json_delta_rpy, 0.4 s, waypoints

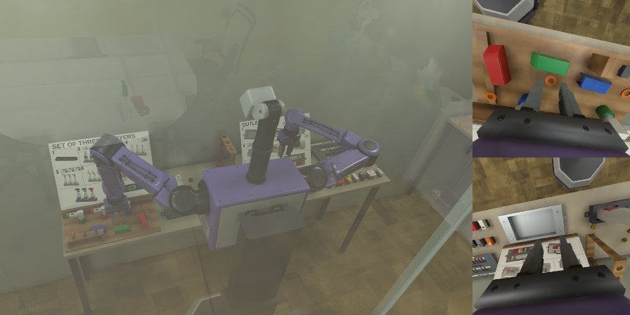R 405 -336 275, 1 1 -100, -4 100 1, 34. L 389 448 40, 0 0 -100, -3 100 0, 33. Base. Camera -716 455 1361, 68 -33 -65, -34 -93 12

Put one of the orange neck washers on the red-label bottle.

{"right": {"position": {"x": -0.1, "y": -0.4, "z": -0.2}, "rotation": {"roll": -0.3, "pitch": 0.1, "yaw": -0.1}}, "left": {"position": {"x": -1.0, "y": -0.9, "z": -27.3}}}
